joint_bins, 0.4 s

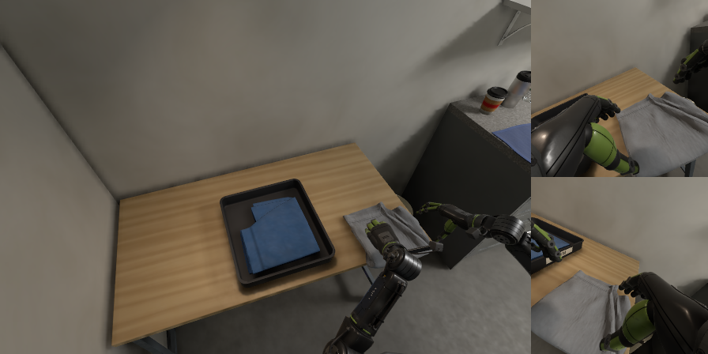R joints 22 30 -22 123 26 -76 42, 497 -141 162, 20 31 -93, 98 1 21, 89, tips 15 -5 124, 21 99 126, 4 99 126, -13 99 122, -28 99 105. L joints 33 22 -42 119 15 -81 56, 492 34 163, 19 -32 -93, -98 2 -20, 88, tips 15 5 124, 21 -98 125, 4 -99 125, -12 -99 121, -27 -95 107. Torso joints 455. Base. Camera 148 519 1029, 64 -16 -75, -28 -96 -4

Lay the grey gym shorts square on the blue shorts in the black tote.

124 128 126 133 118 129 130 255 128 124 127 128 132 127 128 132 127 128 132 128 128 132 126 123 130 127 132 122 133 130 255 128 132 127 128 124 127 128 124 128 128 124 128 128 125 127 128 128 128 128
